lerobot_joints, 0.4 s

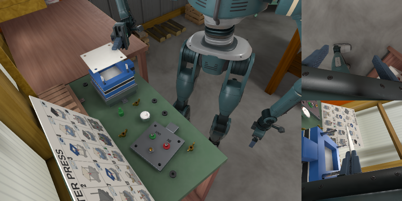R joints 50 107 -118 131 -103 -60 -110, 310 -356 1054, 96 29 1, 0 -2 100, 2. L joints 6 34 -94 49 -162 15 -25, 97 327 495, -1 -1 -100, 99 -17 -1, 110. Torso joints 488. Camera 853 134 1533, -55 -35 -75, -46 88 -7
{"right_j1.pos": 49.9, "right_j2.pos": 106.6, "right_j3.pos": -118.3, "right_j4.pos": 131.3, "right_j5.pos": -103.4, "right_j6.pos": -59.7, "right_j7.pos": -109.7, "right_grip.pos": 2, "left_j1.pos": 6.4, "left_j2.pos": 34.3, "left_j3.pos": -93.6, "left_j4.pos": 49.3, "left_j5.pos": -161.6, "left_j6.pos": 15.1, "left_j7.pos": -24.6, "left_grip.pos": 100, "t1.pos": 488.4}

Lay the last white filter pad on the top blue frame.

{"right_j1.pos": 49.5, "right_j2.pos": 103.5, "right_j3.pos": -119.8, "right_j4.pos": 131.4, "right_j5.pos": -102.5, "right_j6.pos": -60.8, "right_j7.pos": -114.4, "right_grip.pos": 0, "left_j1.pos": 6.4, "left_j2.pos": 34.2, "left_j3.pos": -93.6, "left_j4.pos": 49.2, "left_j5.pos": -161.6, "left_j6.pos": 15.0, "left_j7.pos": -24.6, "left_grip.pos": 100, "t1.pos": 488.5}
